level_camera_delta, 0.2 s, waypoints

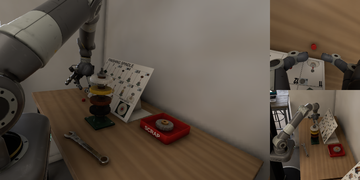R -282 303 908, -6 100 3, -82 -6 57, 32, tips 0 -29 158, 30 125 157, 0 26 160, -30 124 157. Camera 374, 3 28 96, 99 -11 0

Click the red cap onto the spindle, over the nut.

R499514502501489500501t500500500i500499501m500501500r500499501
